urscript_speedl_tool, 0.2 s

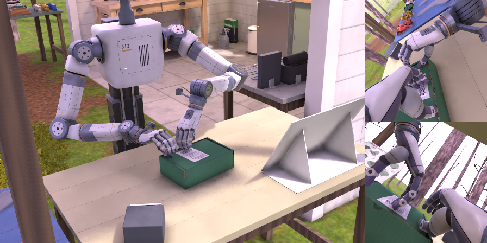R -81 777 1489, 61 61 -51, 46 -79 -40, 23, tips 15 29 124, 21 68 125, 4 66 125, -12 67 122, -28 69 109. L -20 781 1579, 6 100 7, 61 -9 79, 54, tips 15 -12 125, 21 -82 125, 5 -80 125, -12 -83 122, -27 -85 109. Base. Camera 880, -2 40 92, 100 5 0

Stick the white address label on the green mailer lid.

speedl(in_tool([0.000, 0.000, 0.000, 0.00, 0.00, 0.00]), a=5) # right
rq_move(149) # right
set_thumb([-0.002, -0.007, -0.001]) # right
set_index([0.000, 0.000, 0.000]) # right
set_middle([0.000, 0.000, 0.000]) # right
set_ring([0.000, 0.000, 0.000]) # right
set_little([0.000, 0.000, 0.000]) # right
speedl(in_tool([-0.042, -0.008, 0.034, -0.05, 0.01, -0.01]), a=5) # left
rq_move(108) # left
set_thumb([0.000, 0.000, 0.000]) # left
set_index([0.000, 0.000, 0.000]) # left
set_middle([0.000, 0.000, 0.000]) # left
set_ring([0.000, 0.000, 0.000]) # left
set_little([0.000, 0.000, 0.000]) # left
set_base([0.000, 0.000, 0.00])
